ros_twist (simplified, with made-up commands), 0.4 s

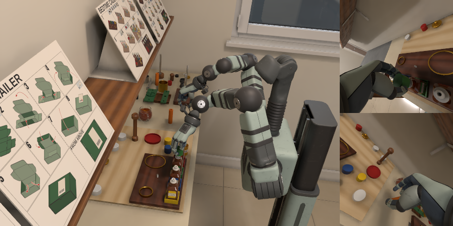R 401 -277 181, 0 1 -100, 99 -13 0, 15, tips 13 20 104, 13 58 105, 5 37 62, -8 34 55. L 390 37 149, -1 -1 -100, -56 -83 2, 26, tips 13 -19 104, 20 -58 106, 5 -57 105, -8 -36 47. Base. Camera 321 1165 977, 9 -86 -51, -99 -14 6

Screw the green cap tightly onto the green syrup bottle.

right_twist: {linear: {x: 0.000, y: 0.000, z: 0.000}, angular: {x: 0.00, y: 0.00, z: 0.00}}
right_gripper: {position: 0.015}
right_thumb: {thumb_x: 0.000, thumb_y: 0.000, thumb_z: 0.000}
right_index: {index_x: 0.000, index_y: 0.000, index_z: 0.000}
right_middle: {middle_x: 0.000, middle_y: 0.000, middle_z: 0.000}
right_ring: {ring_x: 0.000, ring_y: 0.000, ring_z: 0.000}
left_twist: {linear: {x: 0.002, y: -0.004, z: -0.047}, angular: {x: -0.01, y: -0.04, z: 0.02}}
left_gripper: {position: 0.011}
left_thumb: {thumb_x: 0.000, thumb_y: 0.000, thumb_z: 0.000}
left_index: {index_x: 0.000, index_y: 0.000, index_z: 0.000}
left_middle: {middle_x: 0.000, middle_y: 0.000, middle_z: 0.000}
left_ring: {ring_x: 0.000, ring_y: 0.000, ring_z: 0.000}
cmd_vel: {linear: {x: 0.000, y: 0.000}, angular: {z: 0.000}}
